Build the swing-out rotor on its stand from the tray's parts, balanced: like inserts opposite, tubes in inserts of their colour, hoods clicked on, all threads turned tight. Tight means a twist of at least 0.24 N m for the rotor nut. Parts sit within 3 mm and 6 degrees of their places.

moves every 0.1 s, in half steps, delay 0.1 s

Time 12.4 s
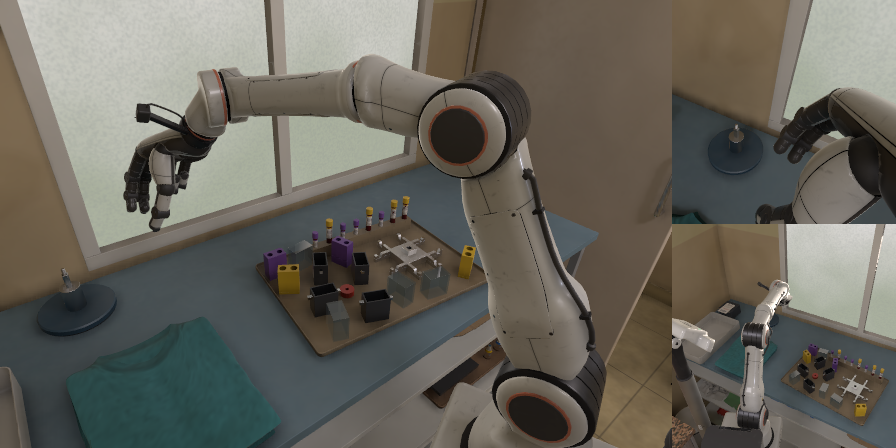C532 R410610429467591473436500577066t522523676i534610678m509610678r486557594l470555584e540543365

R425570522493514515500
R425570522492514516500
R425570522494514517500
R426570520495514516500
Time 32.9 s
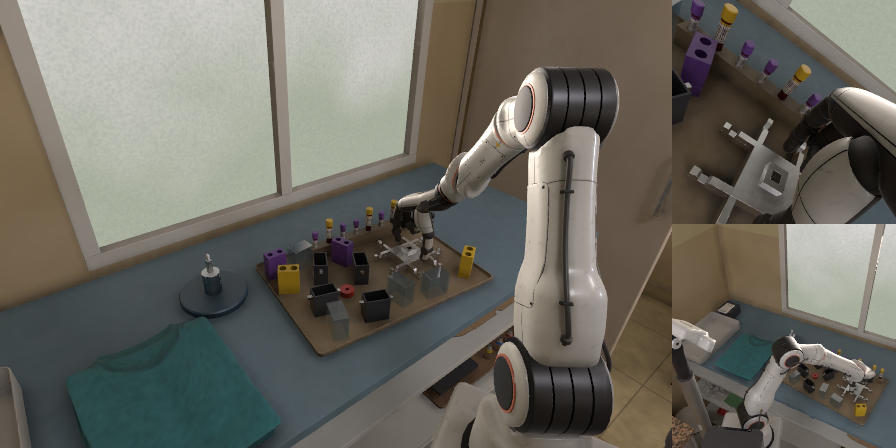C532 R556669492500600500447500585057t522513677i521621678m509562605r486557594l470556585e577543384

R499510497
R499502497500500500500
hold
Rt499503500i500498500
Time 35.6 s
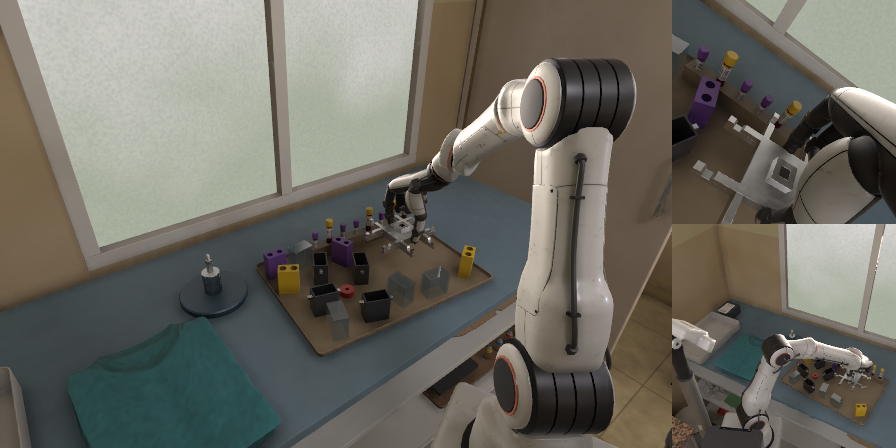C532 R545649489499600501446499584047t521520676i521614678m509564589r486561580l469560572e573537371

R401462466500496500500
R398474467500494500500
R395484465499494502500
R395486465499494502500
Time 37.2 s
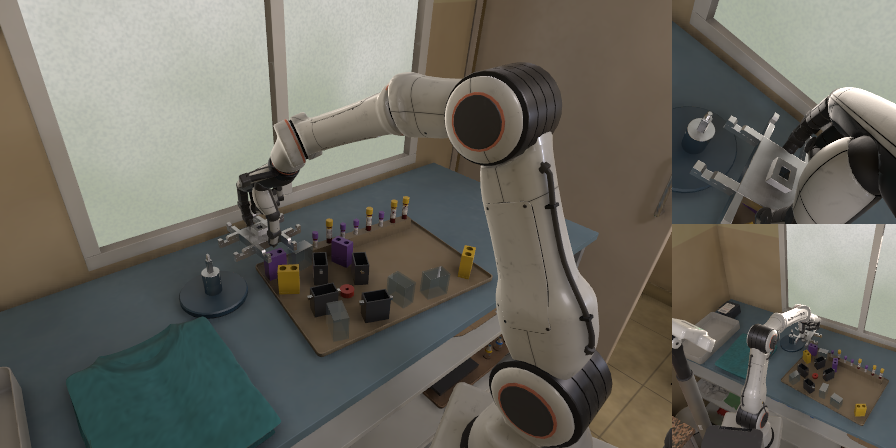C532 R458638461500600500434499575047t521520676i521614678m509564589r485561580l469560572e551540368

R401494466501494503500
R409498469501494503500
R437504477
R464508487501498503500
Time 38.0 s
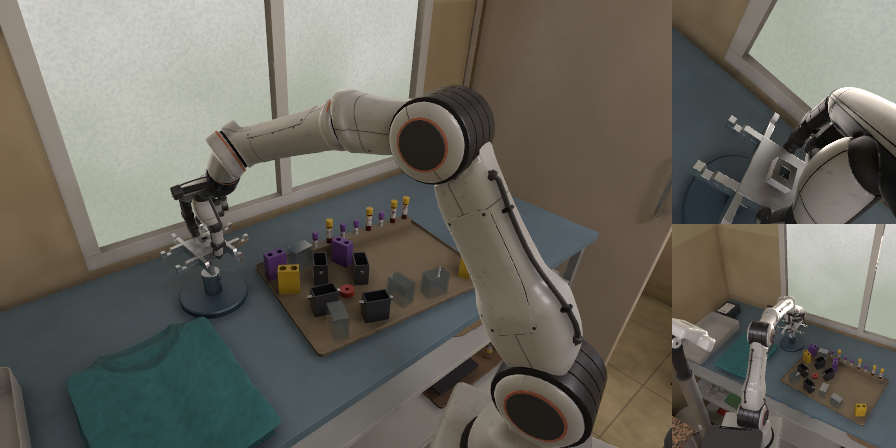C532 R431640452499600500431499572047t521520676i521614678m509564589r485561580l469560572e537546371

hold
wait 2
R504494500
hold
hold
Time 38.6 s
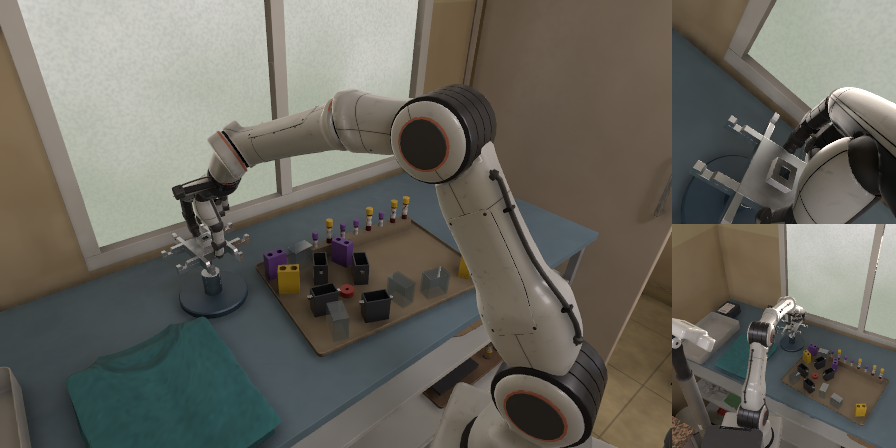C532 R431640453499600500431499572047t521520676i521614678m509564589r485561580l469560572e537546371

hold
R502502497499500502500
R504510493496500502500
R505516496
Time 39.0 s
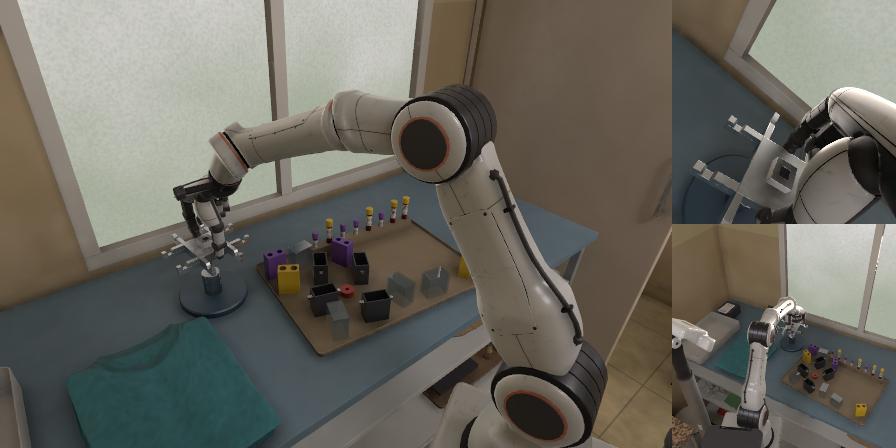C532 R432641452498600499431499572047t521520676i521614678m509564589r485561580l469560572e537546371

R503514499
R503508499
hold
hold
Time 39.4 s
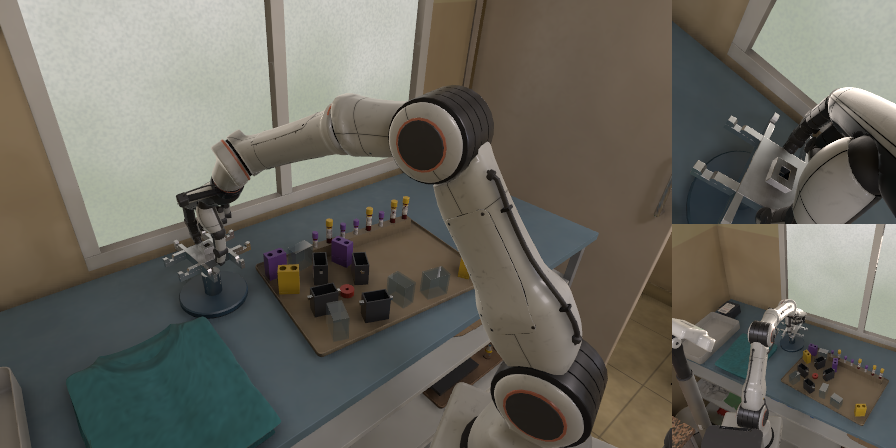C532 R432644452498600498431500572047t521520676i521614678m509564589r485561580l469560572e537547372

R501494498
R501498498
R499500497
R502504497
R501504498
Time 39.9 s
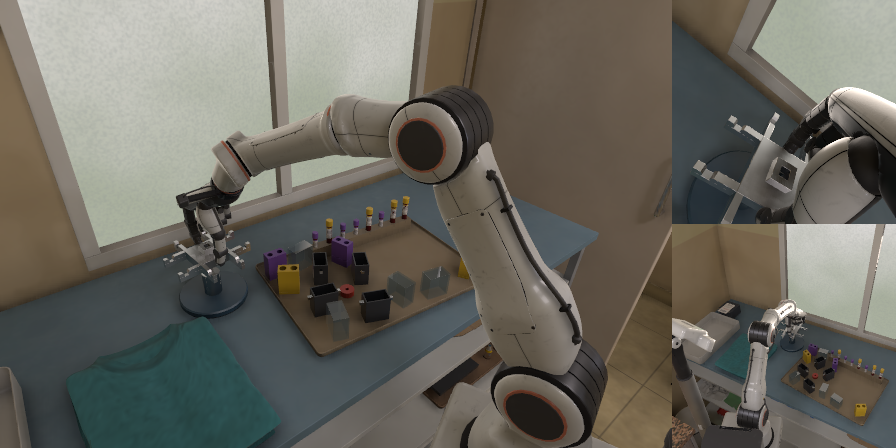C532 R432645452498600498431500572047t521520676i521614678m509564589r485561580l469560572e536547372

R503506499
R503504499
hold
hold
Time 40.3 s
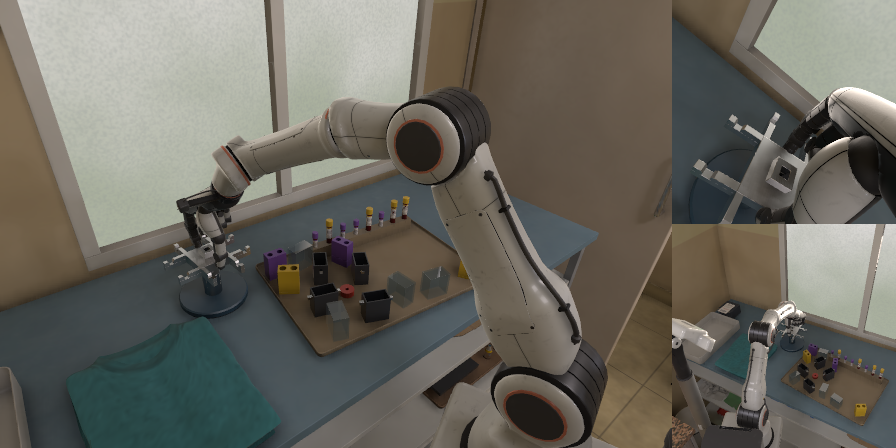C532 R432647451498600498431500572047t521520676i521614678m509564589r485561580l469560572e536547372

hold
R503500499
R503508499
R503520499
R504526500
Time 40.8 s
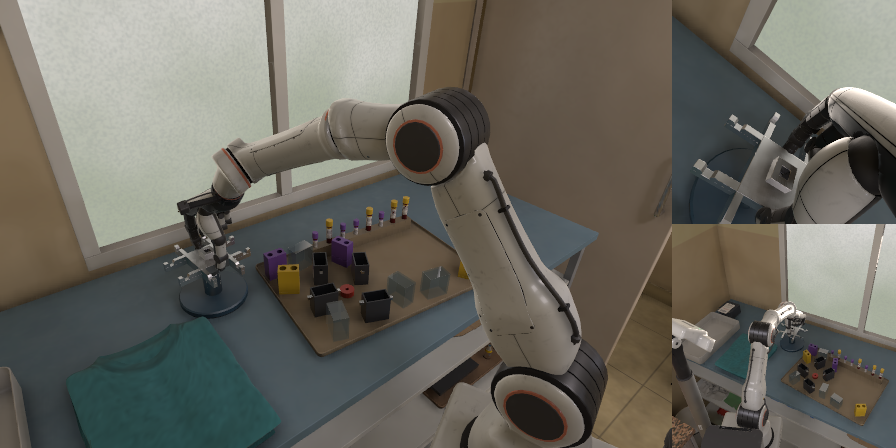C532 R432649451498600498431500572047t521520676i521614678m509564589r485561580l469560572e535548372

R504522500
R504514500
hold
hold
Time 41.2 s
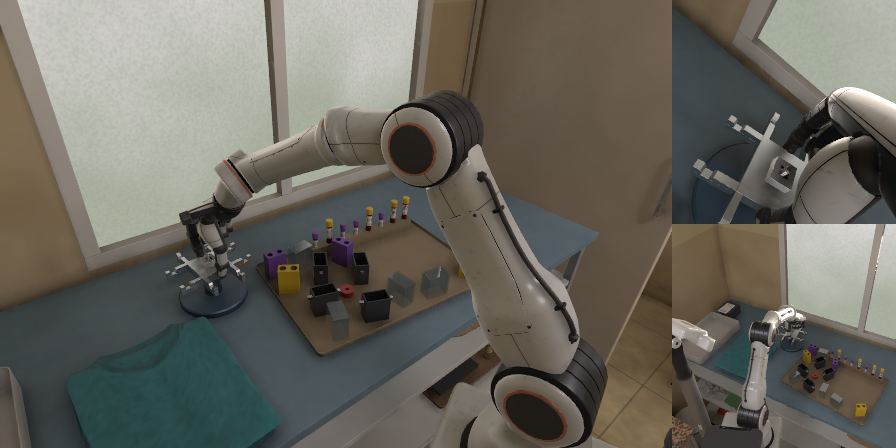C532 R432654452498600498431500572047t522520676i521614678m509564589r485561580l469560572e534549373

hold
R504496500500498500500
R503500502500496500500t501526496i503473496
Rt500509499i501491499
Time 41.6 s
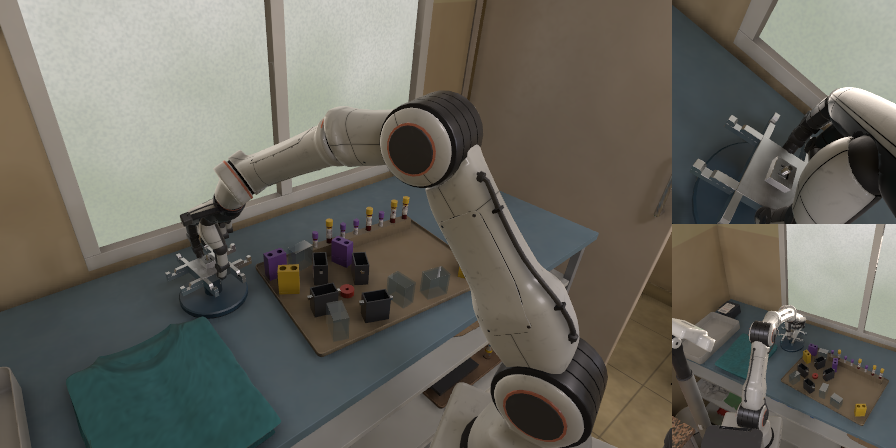C532 R432654452498600498430500572047t522520676i521614678m509564589r485561580l469560572e534549373

R503498499t499500500i500501500
R503498499t499499500
Rt499499500i499502500
Rt500498500i500502500
Rt500494500i500505500m500499502r500499502l500499502
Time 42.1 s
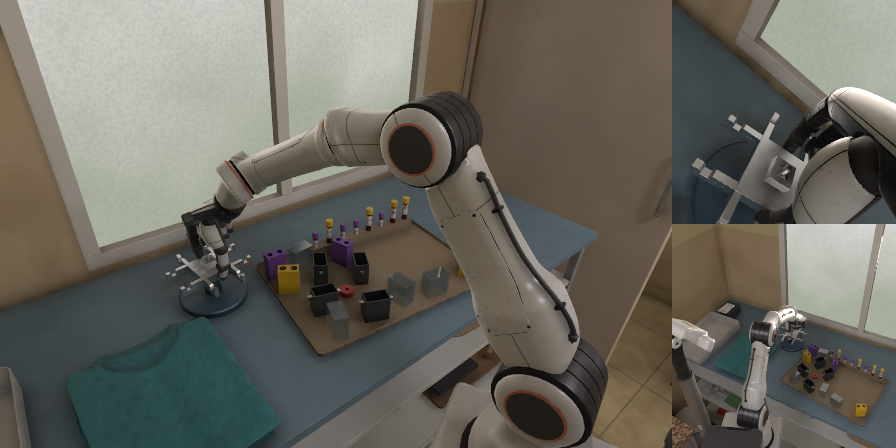C532 R432654452498600498430500571051t522518677i521617678m509564589r485561580l469560572e534549374

Rt499494500m500499508r500500505l500500504
Rt499497500i500501500m500497511r500497508l500498505
Rt499500500i500498500m500498511r500499504l501497508
Rt500502500m500500508r501496506l501498505
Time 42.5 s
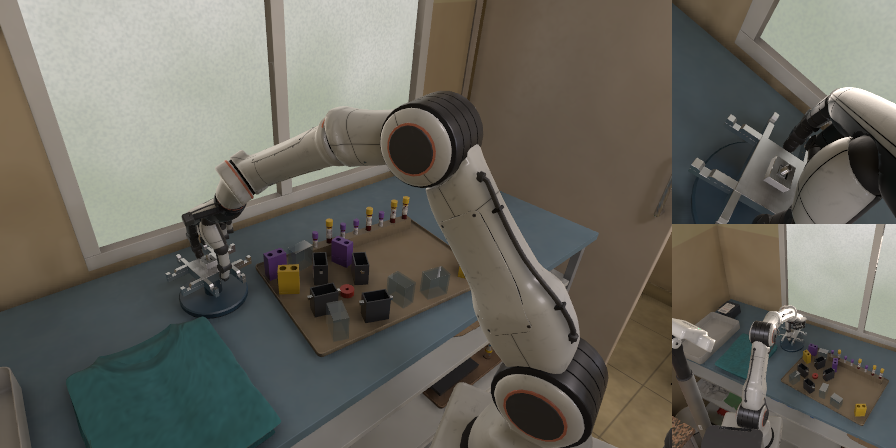C532 R432654452498600498430500571058t521512677i521621678m509562596r485560584l468559576e534549374

Rm500501505r500498507
Rl501500502
Rr500500503l501500502
Rm500500501r500501501
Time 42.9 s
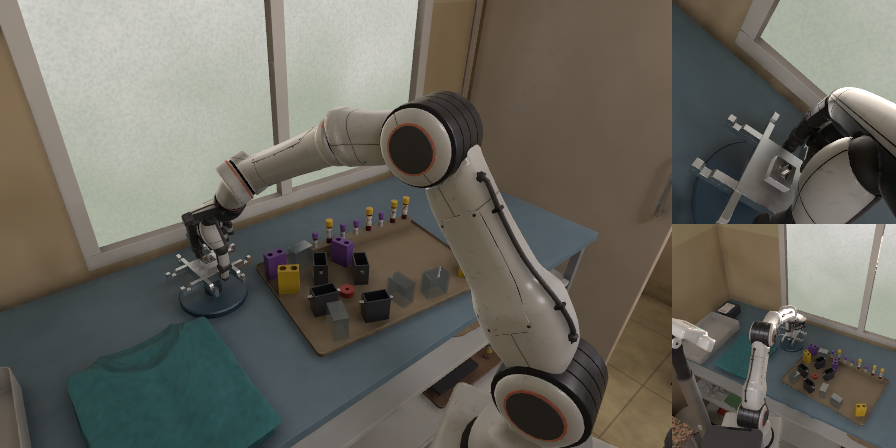C532 R432654452498600498430500571055t521514677i521619678m509562605r486556592l469557581e534549374

R503496499l500499502
R503484499
R507468500500498500500
R526446500500492500500l501500501
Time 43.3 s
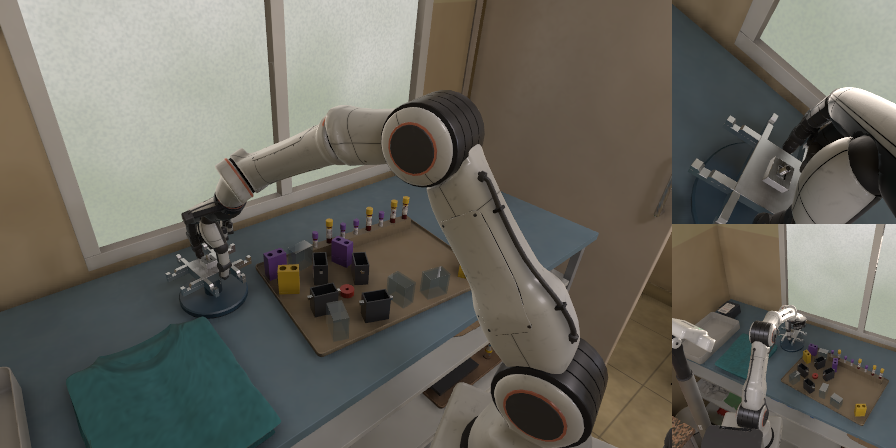C532 R432652452498600498430500571055t521514677i521619678m509562606r486557594l469556584e535549373

R550438499500486500500t500503500i500497500
R575448500500480500500t500508500i500491500
R593472499498474499500t500512500i500488500
R603494498498472499500t500511500i500488500
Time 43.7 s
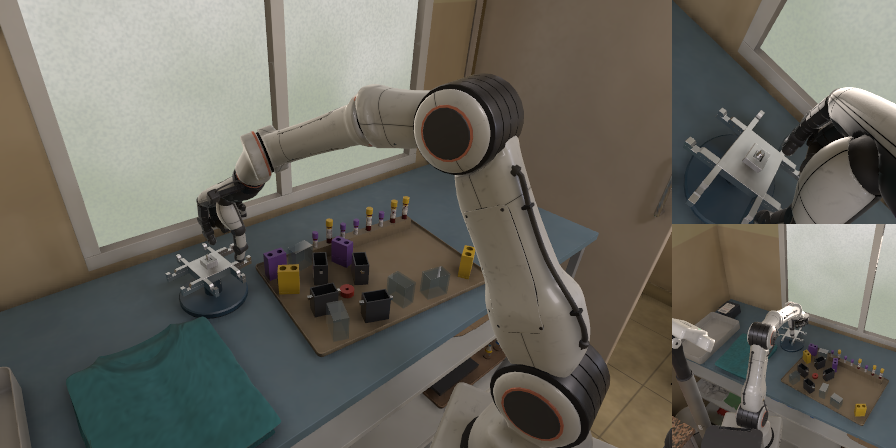C532 R444642452498600499422499562047t522519677i521613678m509562606r486557594l470556585e543543370

R607506499498472499500t500510500i500488500
R607514499498470499500t500509500i500495500
R604518499498470499500t500502500i500495500
R603520498498472499500t500503500i500497500
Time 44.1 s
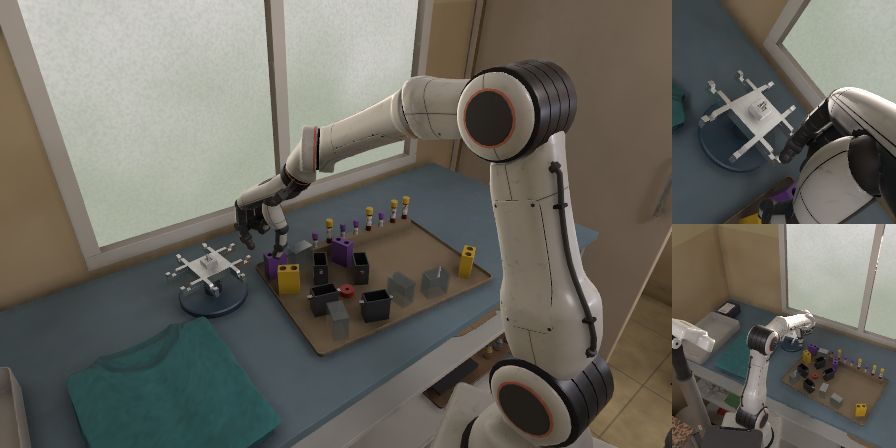C532 R468644452498600500409499541029t522532677i521602678m509562605r486557594l470556585e557537366

R604522499498472496500i500496500
R604520499498470496500t500511498i501489498m500500497r500500497l500500497
R604522499498470499500t500501500i500498500m499500500r500499500l500499500
R603524498498472499500t500500501i500502500m500500501r500500501
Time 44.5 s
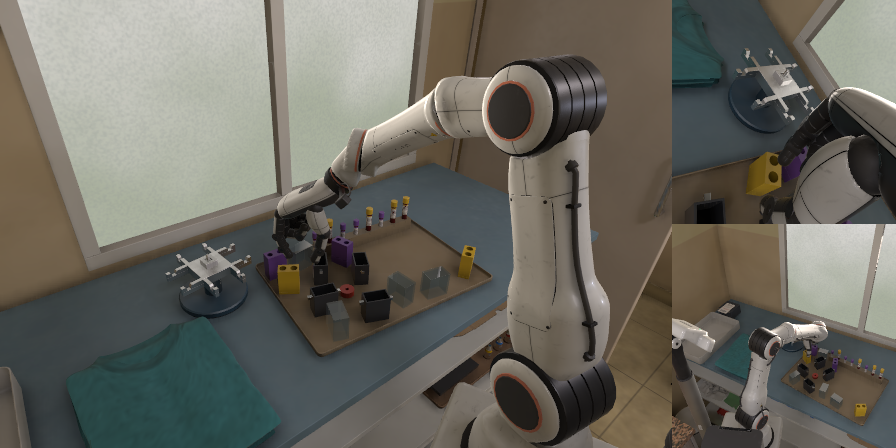C532 R490648452499600501402499521019t522538676i522594677m509562603r486557592l470556583e563536367

R601530497498472496500t500496501i499505501
R591540498498474496500
R578550499497478498500l501501500
R550548499497486498500
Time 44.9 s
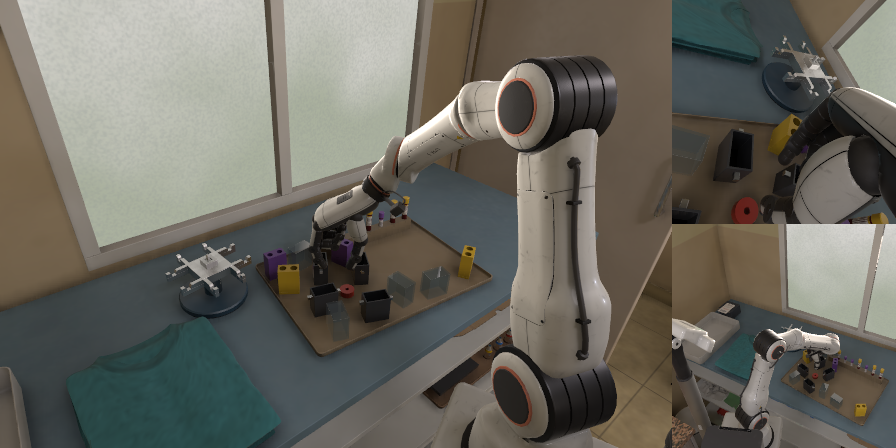C532 R509656452499600501400499502025t521534677i522599678m509562606r486557594l470555585e567538372

R524536499
R507520497499498497500
hold
hold
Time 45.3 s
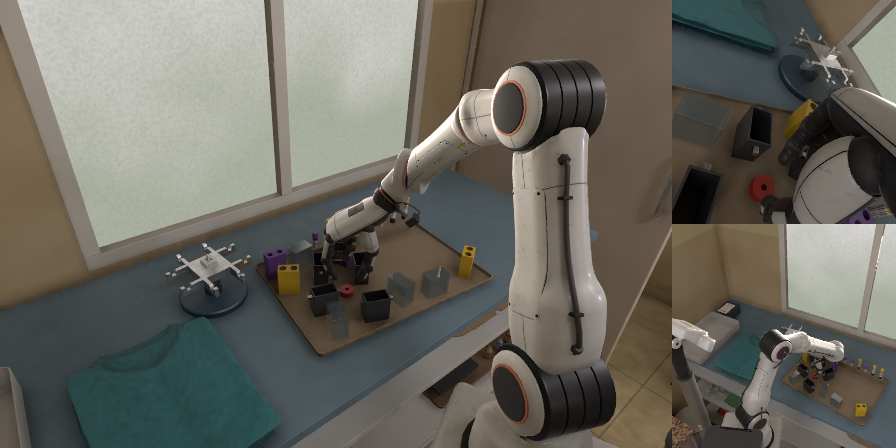C532 R512661452499600500400499499025t521534677i522599678m509562606r486557594l470556585e567539375

hold
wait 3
R499500497
hold
hold
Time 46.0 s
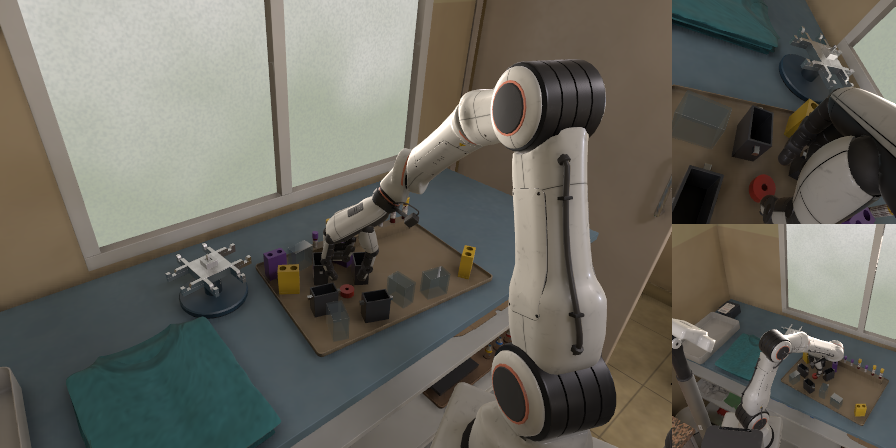C532 R512661452500600500400500499025t521534677i522599678m509562606r486557594l470556585e567539375

hold
R503508499
R502520501
R502536501
R500544500
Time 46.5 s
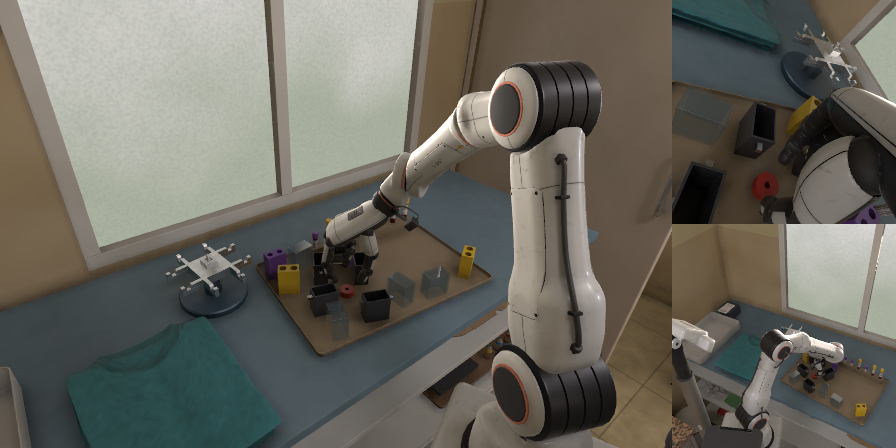C532 R512666452500600500400500499025t521534677i522599678m509562606r486557594l470556585e566540378

R501538498
R501524498
R502512497
hold
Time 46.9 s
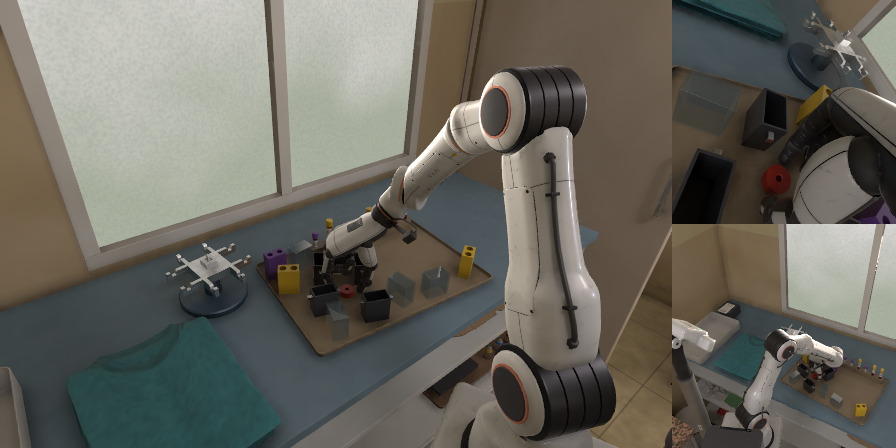C532 R512672452500600500400500499025t521534677i522599678m509562606r486557594l470556585e565542381

R501498498
Rt500503500i500497500
Rt500505500i500495500
Rt500505500
Rt500505500i500495500
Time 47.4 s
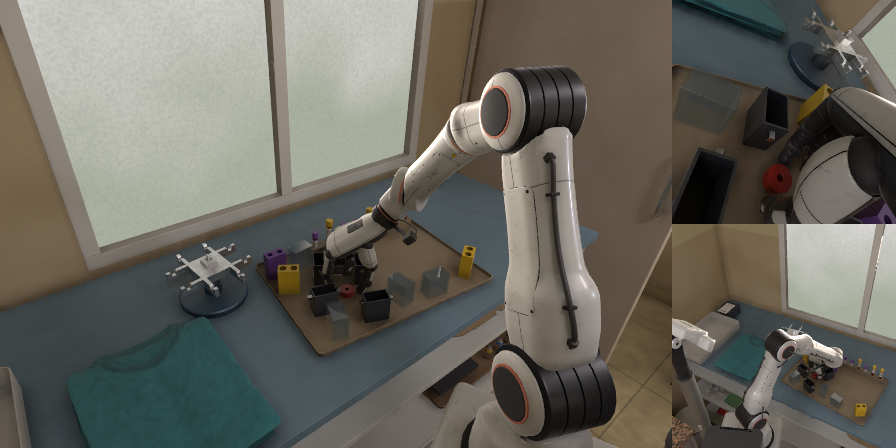C532 R513672452500600500400500499020t522537677i522596678m509562606r486557594l470556585e565542381

Rt500504500i500495500
Rt500504500i500499500
Rt500503499i500496499m500500499r500500499l500500499
Rt500508498i501491498m500500496r500500496l500500497
Rt501512496i502487496m500499495l501500496
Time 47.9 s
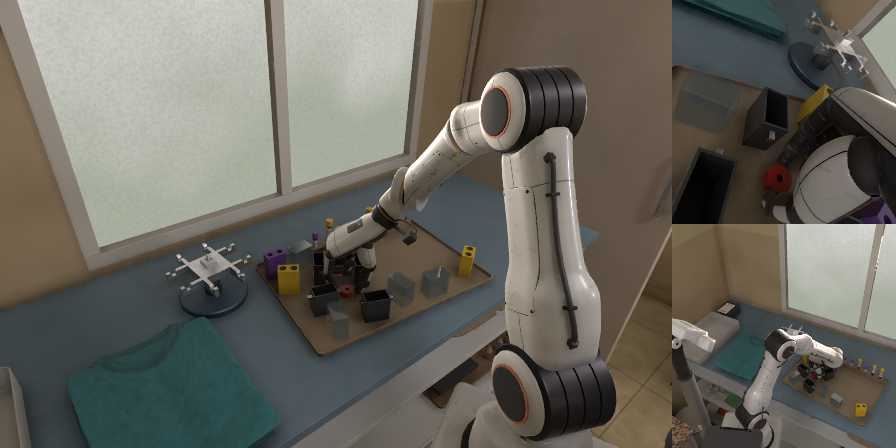C532 R513672452500600500400500499016t522540677i522594679m509562606r486557594l470556585e565542381

Rt501512497m500500495r500500496
Rt501513497i501487497m500500495r500500496l501501496
Rm500500495r500500496
Rm500500496r500501496l501501497
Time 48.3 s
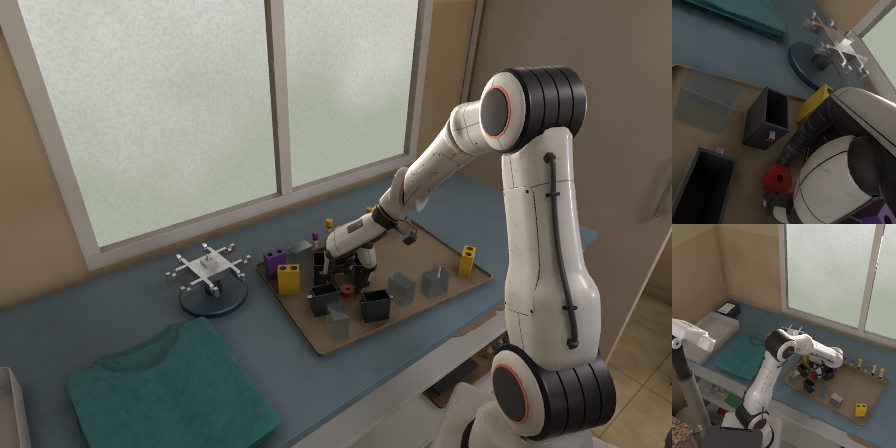C532 R513672452500600500400500499015t521541676i522592678m509562599r486557588l470556579e565542381

R501496498m500500496r500501496l500501497
R500484500m500500496r500501496l500501497
R498466499
R487438499m500501496r499501496l500501497
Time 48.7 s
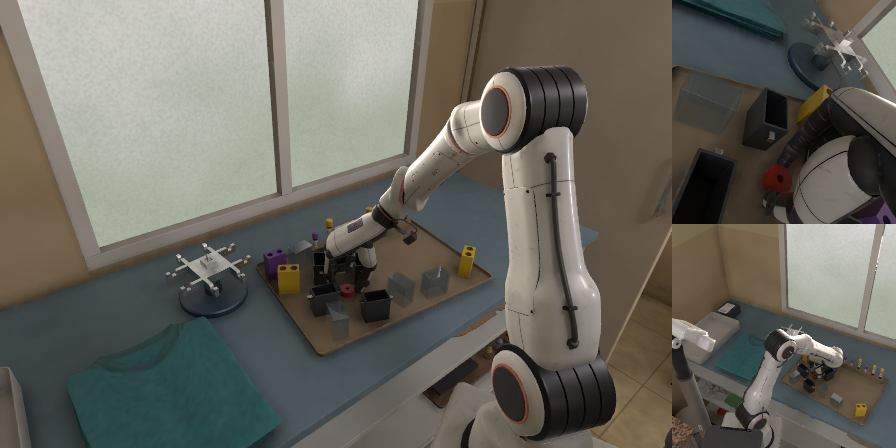C532 R512670452500600500400500499015t521541676i521592678m509562593r486558584l470558575e566541379

R471420498
R449416499
R428426498m500501498r500502498l500501499
R414442498
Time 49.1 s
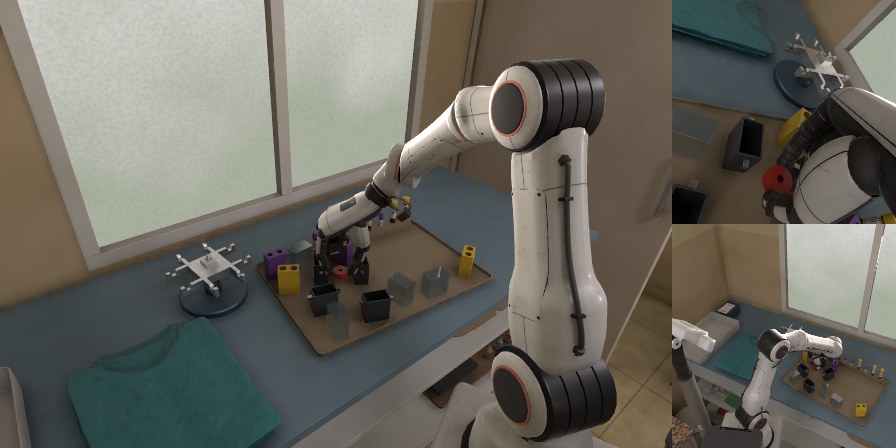C532 R506656452500600500400500499015t521541676i521592678m509563590r486558581l469559573e566538373

R406454500500502500500
R400466499
R398474497
R398480497
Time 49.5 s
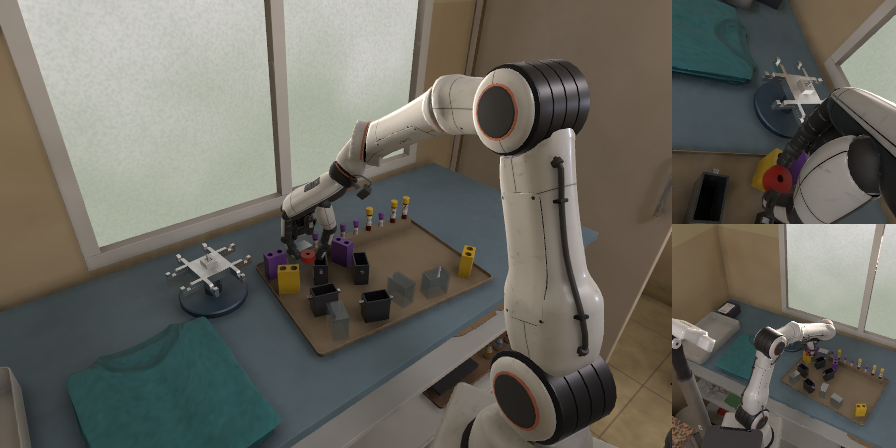C532 R483645452501600500400501500016t521541676i521592678m509564589r486560579l469560572e558540373

R398480497
R395482498501502503500
R397482499
R395482498
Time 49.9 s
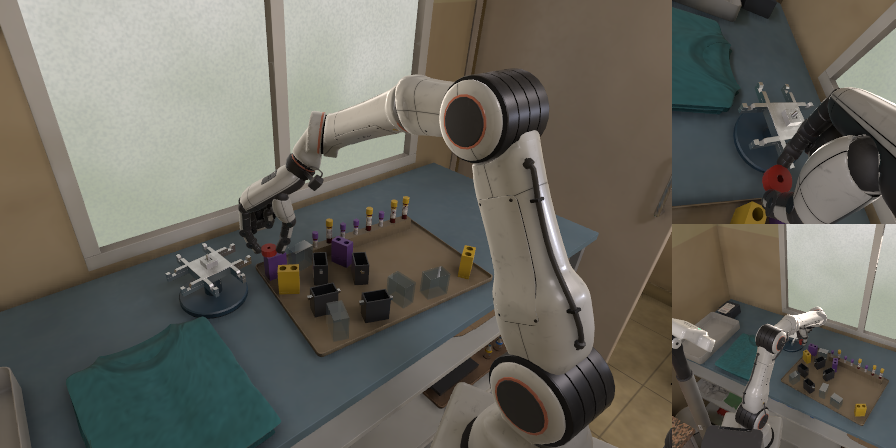C532 R464642451502600499400502500016t521541676i521592678m509564589r486560579l469560572e551543377

R398484497502502504500
R401488497
R407494498
R433504498
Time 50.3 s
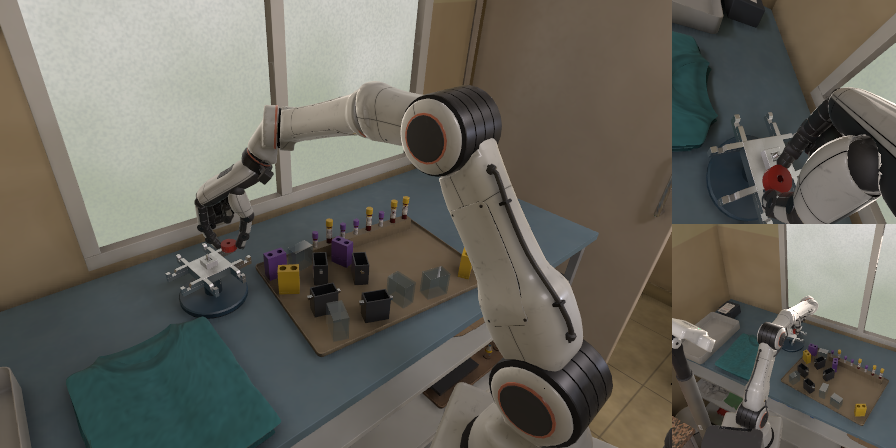C532 R439638451502600499400502501016t521541676i521592678m509564589r486560579l469560572e537552382

R462510500
R486506500
hold
hold
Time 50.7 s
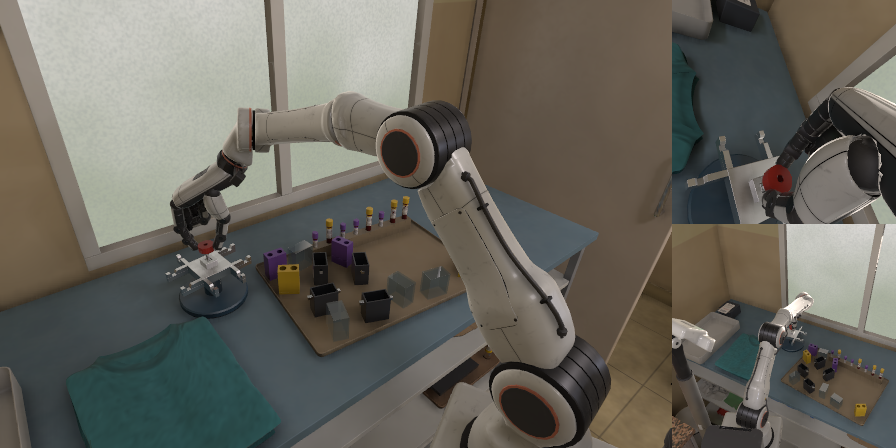C532 R431640451501600500400501501016t521541676i521592678m509564589r486560579l469560572e534554383

hold
hold
hold
R503500499502500501500
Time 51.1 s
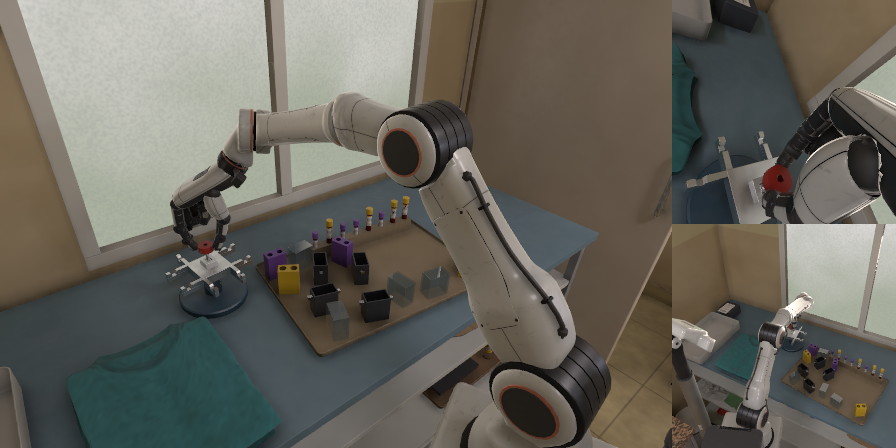C532 R431640451500600500400500501016t521541676i521592678m509564589r486560579l469560572e534554383

R504504498506500501500
R502508497507500500500
R501508498
R501510498
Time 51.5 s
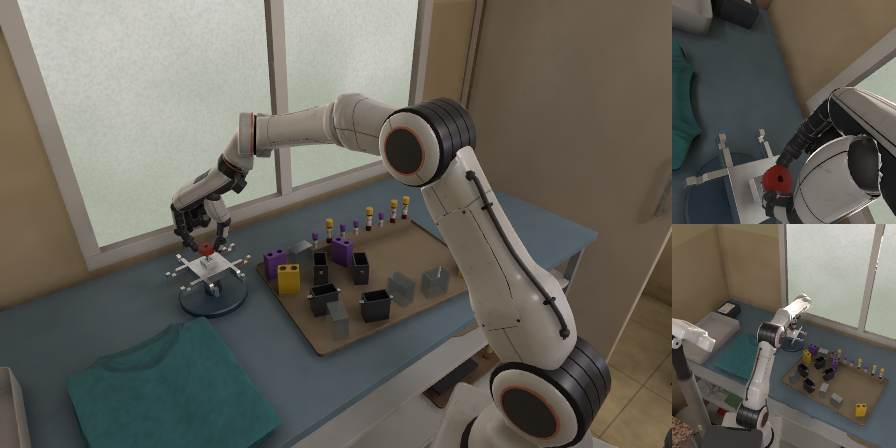C532 R431642451500600503400500501016t521541676i521592678m509564589r486560579l469560572e535553382

R503510499
R503510499
R503508499
R503506499
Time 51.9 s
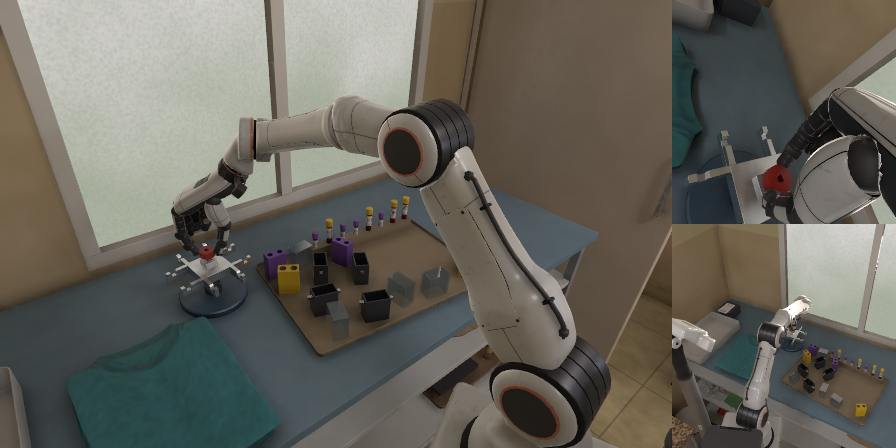C532 R431644451500600503400500502016t521541676i521592678m509564589r486560579l469560572e535554382

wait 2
Rt501506499i501494499m500500502r500500501l500500501
Rt500496500i500504500m500500503r500499503l500499502
Rt498495500i502505500m500499504r500499504l501499503
Rt491497500i508503500m500499504l501499503
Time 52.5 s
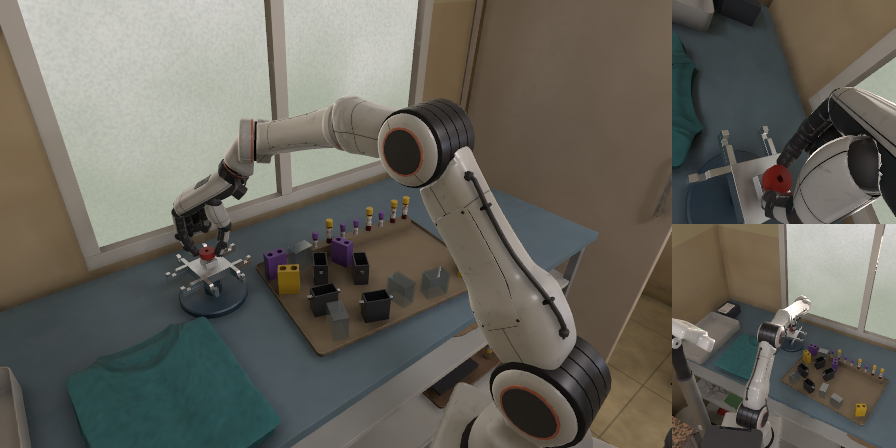C532 R431644451500600503400500502020t521538677i522595678m509563591r486559582l469559574e535554382

R501500498t483503500i515497500r500500503l501500503
Rt480509500i519491500m500500503
R501498498t485511500i514490500r500499502l500500502
Rt495511500i505490499m500500502r500499502
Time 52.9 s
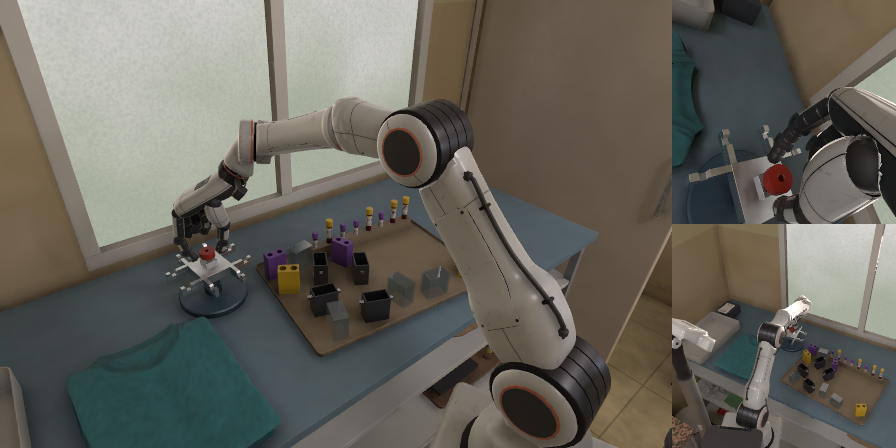C532 R431645451500600503400500501013t502542677i540591679m509562595r486559585l469559577e534554382

Rt505512499i497489498
Rt509512499i493488497m500500502
Rt510507500i494492498r500500501l501499501
Rt510506500i494493498
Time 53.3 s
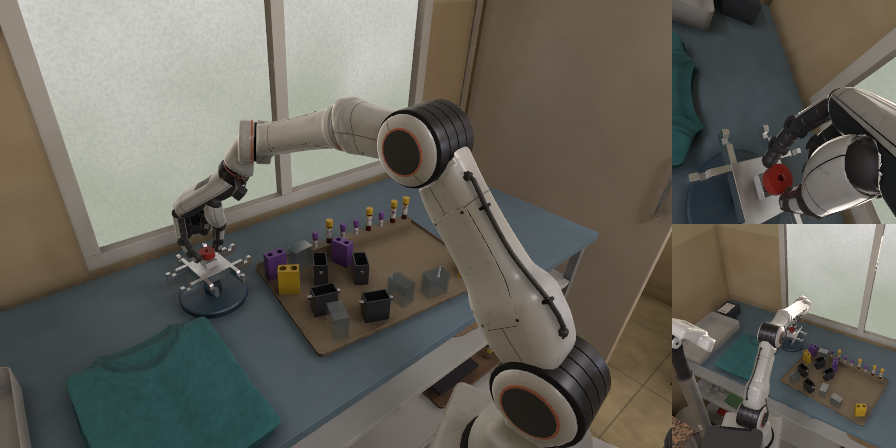C532 R431645451500600503400500502001t501550677i541583678m509562597r486558587l469559578e534554382

Rt512505499i494494497
Rt513506498i493494497
Rt514506498i492494497
Rt514507498i491494497r500500501
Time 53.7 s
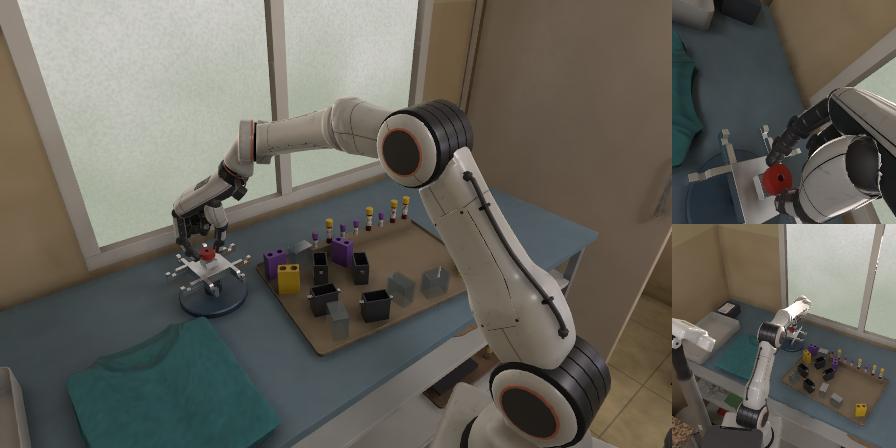C532 R431645451500600503400500501008t507546677i536587678m509563598r486558587l469558579e534554382

Rt514508497i491493497m500500501
Rt513509497i492492497
Rt511510497i494490497l500500501
Rt505498500i496502500
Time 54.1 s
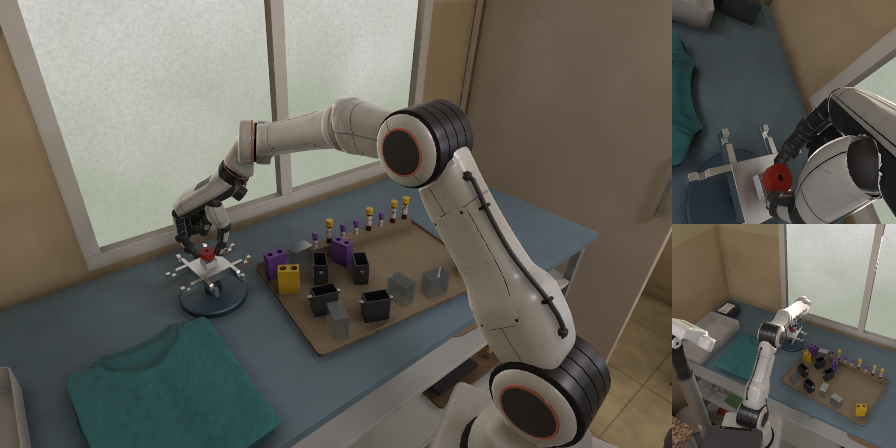C532 R431645451500600503400500501014t519542677i523591678m509563598r486558588l469558579e534554382

Rt502495500i498505500
Rt501495500i500506500
Rt495497500i505503500
Rt487501500i513499500
